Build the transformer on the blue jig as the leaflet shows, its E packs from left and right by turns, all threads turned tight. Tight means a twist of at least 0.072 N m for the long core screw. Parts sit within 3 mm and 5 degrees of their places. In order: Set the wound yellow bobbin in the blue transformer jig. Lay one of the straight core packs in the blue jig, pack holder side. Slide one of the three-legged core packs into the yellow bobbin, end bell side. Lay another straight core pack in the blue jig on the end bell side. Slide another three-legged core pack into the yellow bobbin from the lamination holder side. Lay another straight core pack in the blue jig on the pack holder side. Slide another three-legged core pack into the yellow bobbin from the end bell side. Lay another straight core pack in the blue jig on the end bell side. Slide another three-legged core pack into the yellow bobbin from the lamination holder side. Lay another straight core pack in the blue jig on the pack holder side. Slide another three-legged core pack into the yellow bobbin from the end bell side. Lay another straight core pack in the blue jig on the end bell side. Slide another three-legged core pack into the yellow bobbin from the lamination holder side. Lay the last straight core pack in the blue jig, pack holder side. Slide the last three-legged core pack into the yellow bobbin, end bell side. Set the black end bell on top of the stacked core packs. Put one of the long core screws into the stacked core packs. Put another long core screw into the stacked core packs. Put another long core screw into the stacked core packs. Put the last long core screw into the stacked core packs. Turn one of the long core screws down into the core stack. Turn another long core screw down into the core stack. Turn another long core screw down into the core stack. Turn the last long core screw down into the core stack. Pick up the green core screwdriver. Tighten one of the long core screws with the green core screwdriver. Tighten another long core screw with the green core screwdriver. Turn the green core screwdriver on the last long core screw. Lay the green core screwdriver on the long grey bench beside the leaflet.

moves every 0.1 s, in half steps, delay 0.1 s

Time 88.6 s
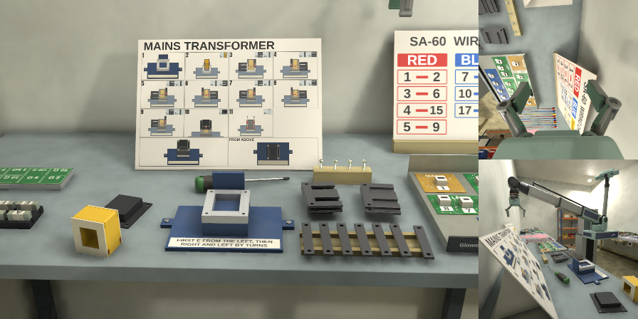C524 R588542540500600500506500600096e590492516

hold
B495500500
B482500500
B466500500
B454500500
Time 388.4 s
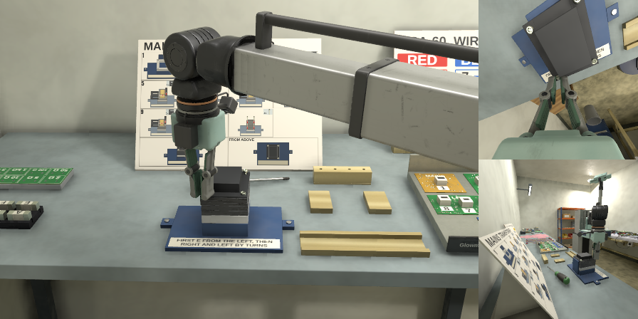C524 R483597444500600500576500435007e502541428

R495500512500658500500
R498498513500642500510
R498500505500558500505
R501500497502462499500
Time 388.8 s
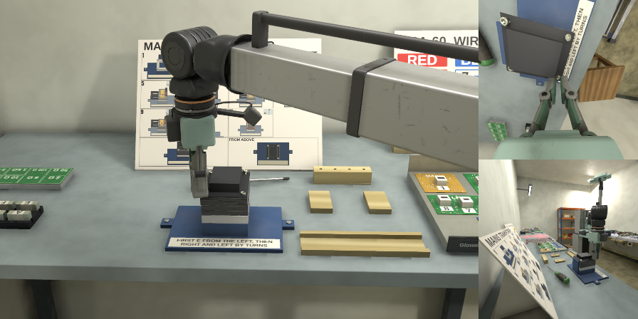C524 R482597446500600499502499400007e501541430

R502500492502390499500
R505500488500356500500
R508500489500346500500
R509500491500344500500
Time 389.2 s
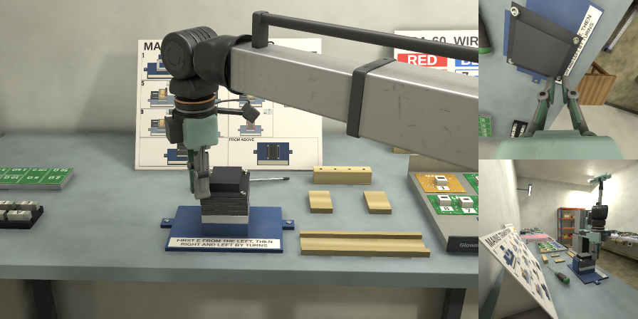C524 R483597445500600500555500417012e502541428

R510500492500344500500
R511500494500360500487
R504500500500442500500
R496500502500536500500
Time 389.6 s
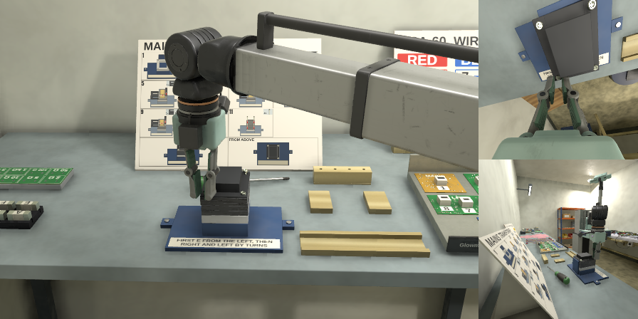C524 R484597444500600500597500477012e503541427

R491500505500610500500
R489500506500642500500
R490500508500654500500
R492500511500656500500
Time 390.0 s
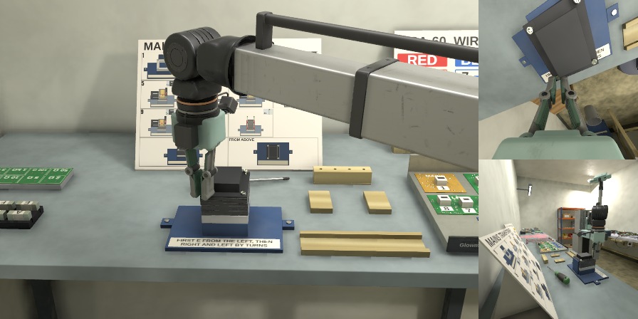C524 R483597444500600500583500444007e502541427

R495500512501656502500
R498500513501648502500
R499500510501608502500
hold
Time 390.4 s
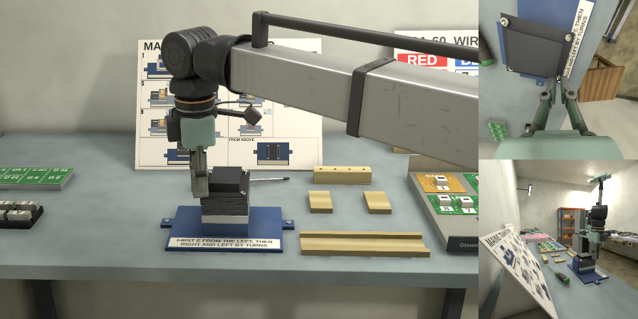C524 R482597446500600500500500400007e501541430

R499500503500524500500
hold
hold
hold
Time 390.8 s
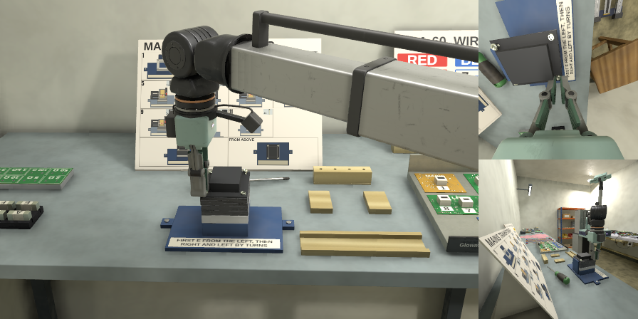C524 R482597446500600500483500402007e501541430

hold
R498500496500450500510
R500500491500400500505
R501500490500362500500
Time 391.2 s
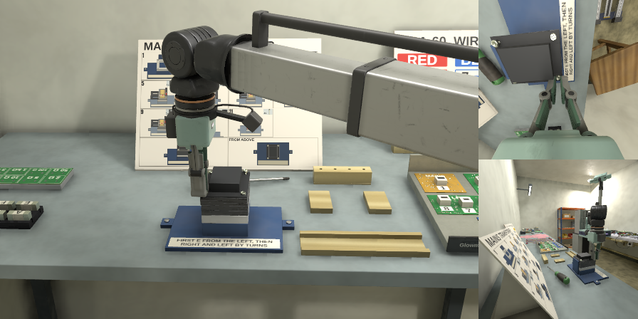C524 R482597446500600500496500400007e501541430

R505500488500348500500
R508500489500344500500
R510500490500344500500
R511500494500344500500
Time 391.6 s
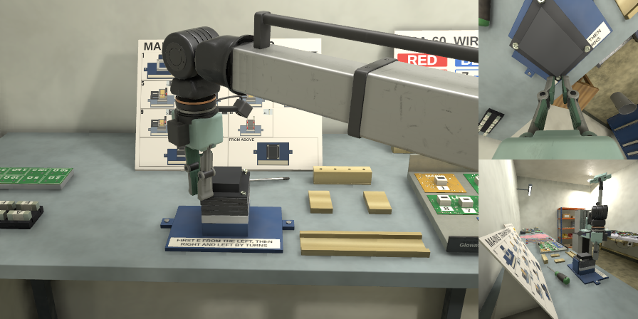C524 R483597444500600500579500439012e502541428

R511500496500360500487
R504500498500442500500
R496500500500536500500
R490500503500610500500
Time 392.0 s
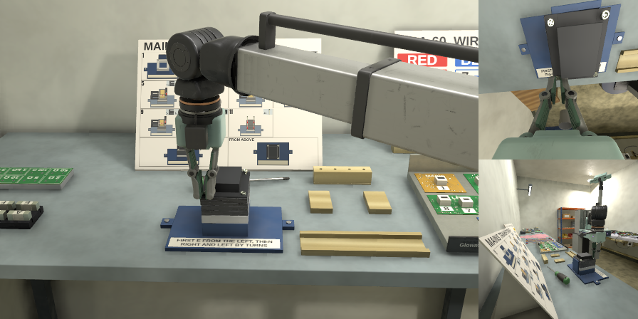C524 R484597444500600500599500485007e503541427

R489500506500642500500
R490500508500652500500
R492500511500656500500
R495500512500656500500
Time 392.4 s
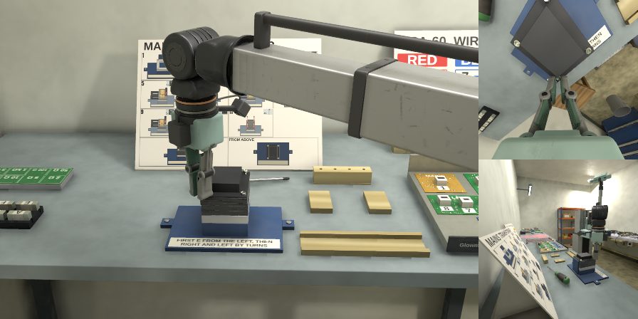C524 R483597445500600500551500414007e501541428

R497498511500642500510
R498500505501558502505
R499500498501462502500
R501500490500390500500
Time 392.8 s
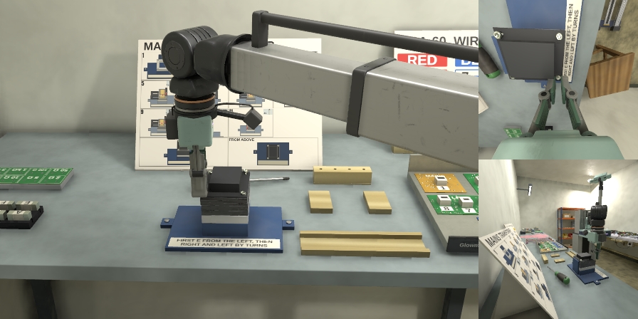C524 R482597446500600500509500400012e501541430

R505500488502358499500
R508500489502348499500
R509500491500344500500
R511500494500342500500
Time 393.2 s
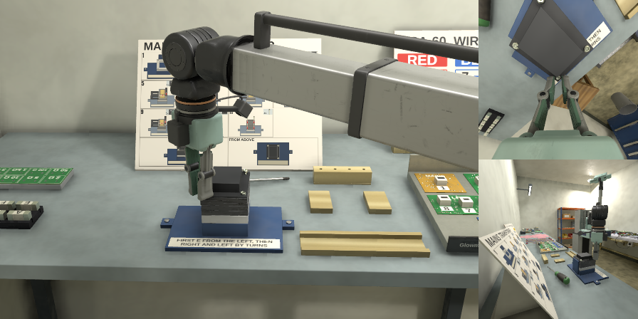C524 R483597444500600500572500431012e502541428

R511500496500358500487
R506500499500442500500
R496500502500538500500
R490500503500610500500
